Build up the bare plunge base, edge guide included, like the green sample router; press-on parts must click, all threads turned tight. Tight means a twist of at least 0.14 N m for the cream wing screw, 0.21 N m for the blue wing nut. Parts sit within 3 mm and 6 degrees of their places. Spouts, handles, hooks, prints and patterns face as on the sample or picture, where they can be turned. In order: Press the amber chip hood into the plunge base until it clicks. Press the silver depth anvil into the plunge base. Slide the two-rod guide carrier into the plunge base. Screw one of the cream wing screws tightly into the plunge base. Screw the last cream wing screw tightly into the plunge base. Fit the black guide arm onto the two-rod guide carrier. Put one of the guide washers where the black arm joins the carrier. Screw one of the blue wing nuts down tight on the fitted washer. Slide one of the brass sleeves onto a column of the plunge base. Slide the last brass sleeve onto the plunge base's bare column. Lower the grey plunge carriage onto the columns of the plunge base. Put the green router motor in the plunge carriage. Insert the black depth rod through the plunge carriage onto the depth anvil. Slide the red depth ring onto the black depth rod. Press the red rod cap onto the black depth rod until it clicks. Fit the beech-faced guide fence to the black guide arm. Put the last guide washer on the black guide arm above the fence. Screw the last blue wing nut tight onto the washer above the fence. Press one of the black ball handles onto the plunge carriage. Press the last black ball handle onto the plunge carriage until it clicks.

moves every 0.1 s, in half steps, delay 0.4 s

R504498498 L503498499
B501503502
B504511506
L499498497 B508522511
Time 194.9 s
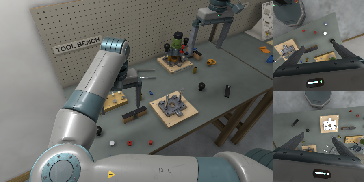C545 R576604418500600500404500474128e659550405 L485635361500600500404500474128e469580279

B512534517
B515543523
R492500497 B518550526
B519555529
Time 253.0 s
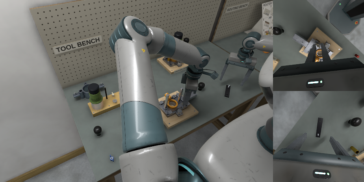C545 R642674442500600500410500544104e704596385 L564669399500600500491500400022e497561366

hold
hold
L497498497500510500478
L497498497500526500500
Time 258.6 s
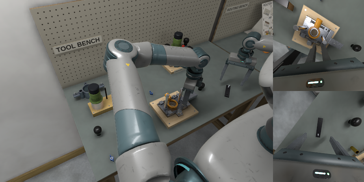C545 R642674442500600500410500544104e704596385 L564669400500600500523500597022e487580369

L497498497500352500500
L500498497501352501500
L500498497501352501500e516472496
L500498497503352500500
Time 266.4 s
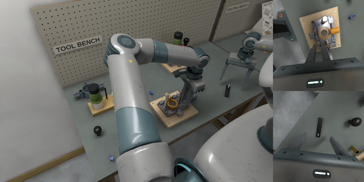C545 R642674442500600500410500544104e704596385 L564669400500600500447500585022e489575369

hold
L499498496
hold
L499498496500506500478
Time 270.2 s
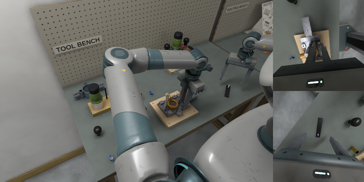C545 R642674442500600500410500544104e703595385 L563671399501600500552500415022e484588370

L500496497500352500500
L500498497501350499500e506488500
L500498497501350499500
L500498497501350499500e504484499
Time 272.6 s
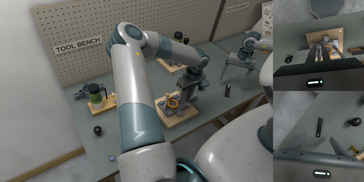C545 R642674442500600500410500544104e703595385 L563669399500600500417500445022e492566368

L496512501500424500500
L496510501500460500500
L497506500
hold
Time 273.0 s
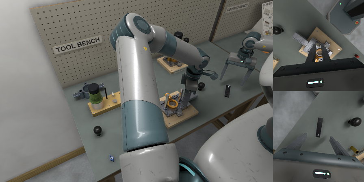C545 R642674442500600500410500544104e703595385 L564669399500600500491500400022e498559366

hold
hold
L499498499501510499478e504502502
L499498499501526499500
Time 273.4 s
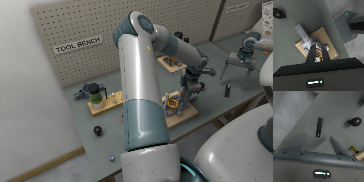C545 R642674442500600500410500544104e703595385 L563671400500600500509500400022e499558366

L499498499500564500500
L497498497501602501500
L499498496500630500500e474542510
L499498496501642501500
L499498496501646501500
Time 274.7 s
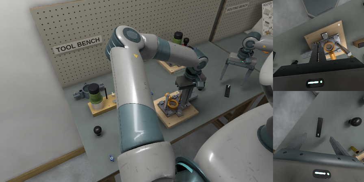C545 R642674443500600500410500544104e704595385 L564671400501600500400501496004e490572369

L490498495503648503500e496526504
L490498495501648501500e491526503
L490498495501646501500e494524503
L490498495500636503500e493520501
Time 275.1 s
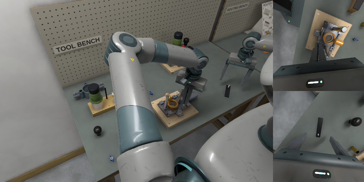C545 R642674442500600500410500544104e704595385 L564671400501600500423501564004e489575369

L490498495500624503500e497522503
L492498497501616501500e497520503
L490498498501612501500e496516501
L492498497501612501500e499514501
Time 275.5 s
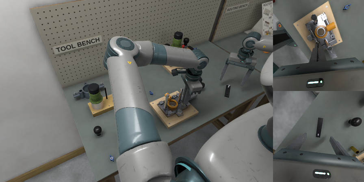C545 R642674442500600500410500544104e704595385 L564671400501600501505499600004e487580369

L492498497500612503500e501510501
L499498496500500500500e504504502
hold
hold
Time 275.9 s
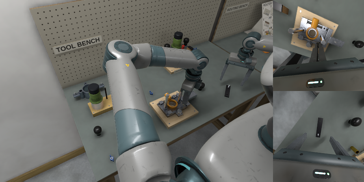C545 R642674442500600500410500544104e703595385 L564671400501600501559499580004e486582369

hold
L496498498
hold
L497498497500504500500
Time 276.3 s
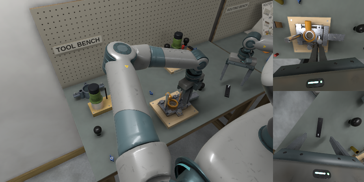C545 R642674442500600500410500544104e703595385 L564671400502600500576498565005e486583370

L497498497500508500500
L497498497500510500500
hold
hold
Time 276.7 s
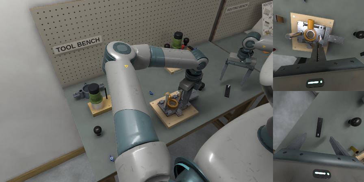C545 R642674442500600500410500544104e703595385 L564671400502600501571498571004e486583370

hold
L496498498500506500516
L496498498501508501500
L499498499500510500500
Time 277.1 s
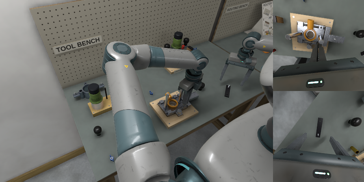C545 R642674442500600500410500544104e703595385 L564671400502600501572498569004e486583370

L500498497
L500498497500504500500
L500498497
hold
hold
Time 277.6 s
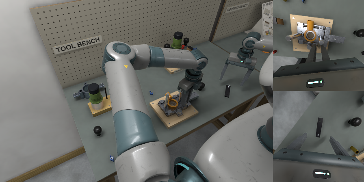C545 R642674442500600500410501544104e703595385 L564671400501600501574498567020e486583370

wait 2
L500480497500500500508
L500458497
L499426496
L497402497500498500500e499444490
L489388500500490500500e491432484
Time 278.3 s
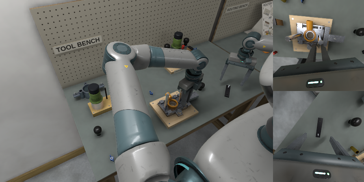C545 R642674442500600500410500544104e704595385 L564671400501600501575499566020e486583370

L474386502500478500500e484428480
L445414508500450500500
L415448514499422499500
L393478520499402499500
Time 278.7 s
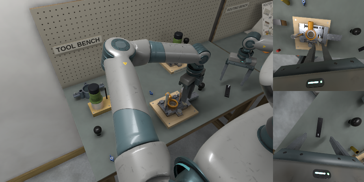C545 R642674442500600500410500544104e704595385 L564660400501600501575499566028e485574368

L382492522497394500500e426482467
L380502524497392500500e431482466
L380506524499390501500e435484465
L382508522499390501500e438488465
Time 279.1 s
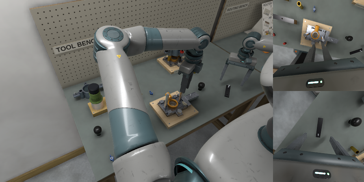C545 R642674442500600500410500544104e703595385 L557647401501600501558498582028e480567365

L382510522499390501500e439496467
L379512522499390501500e442496467
L379514522500390500500e446498468
L379516522500390500500e453498470
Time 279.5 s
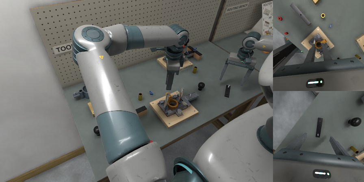C545 R642674442500600500410500544104e704595385 L536647406501600500493500600028e464564357

L382518522500392500500e456500470
L382520522499392501500
L382524522500392500500
L382528522500392500500
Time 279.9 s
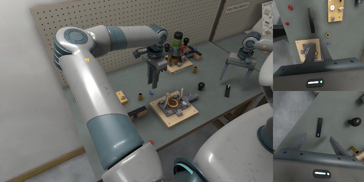C545 R642674442500600500410500544104e704595385 L518649410501600500442500582028e457563353

L382532522500392500500e470516482
L386536521500396503500e478516488
L390540520500400503500e482520492
L405544518500412503500e485530498
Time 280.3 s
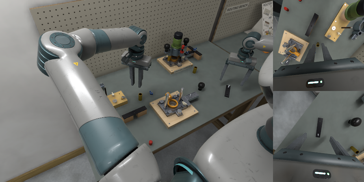C545 R642674442500600500410500544104e704595385 L499653414501600500406501533028e449563348

L420548514501426501500e487532501
L443546509500450500500e493532504
L464540506501468501500e498526507
L484526501e501520507
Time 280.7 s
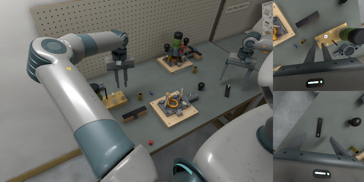C545 R642674442500600500410500544104e704595385 L478659419500600500405500468028e443567344

Le501512504
hold
hold
hold
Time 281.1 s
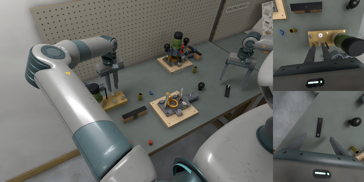C545 R642674442500600500410500544104e704595385 L470666420500600500418500443028e442570344

L499512499
L499528499
L499542499500500497500
L499548499e504534513
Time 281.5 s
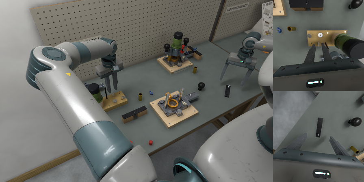C545 R642674442500600500410500544104e704595385 L469668421500600500419500441028e442571345

L500544497e505528512
L500534497
L500520497
hold
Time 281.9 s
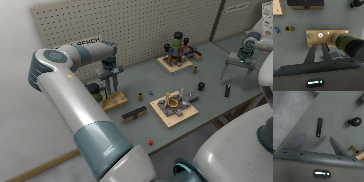C545 R642674442500600500410500544104e704595385 L469674421500600500419500441028e442575346

hold
hold
L500498497
hold
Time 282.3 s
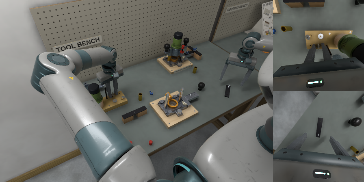C545 R642674442500600500410500544104e704595385 L469678421501600500419501441028e442577346

L500498497500500500472
hold
hold
hold
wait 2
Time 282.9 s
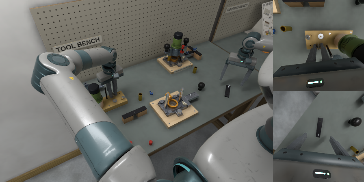C545 R642674442500600500410500544104e704595385 L469679421501600500419501441012e442578346

L500480497
L507464496501498501500
L531446496501494501500
L563440494500488500500
L592440494500482500500e542456521
L613448493499478499500e556452528
L625458491499474499500
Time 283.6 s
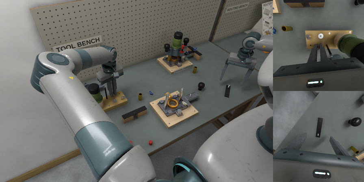C545 R642674442500600500410501544104e704595385 L469675421500600500420500440012e442575346

L631466491499474499500
L632470489500474500500
L632476489500474500500
L632480489501472499500e583474537
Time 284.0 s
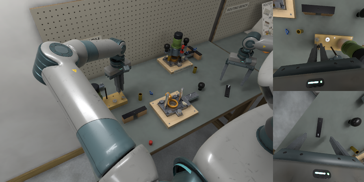C545 R642674442500600500410500544104e704595385 L484666420500600500426500433012e450567350

L635484490501472499500
L636486491501472499500
L636488491500474497500
L633492491499474499500e599492534
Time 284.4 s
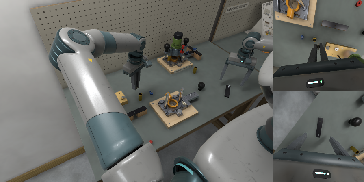C545 R642674442500600500410501544104e704595385 L503662419500600500436500424012e459563354

L633496491499474499500
L631502491500472500500
L625512491501474499500
L597530492501480499500
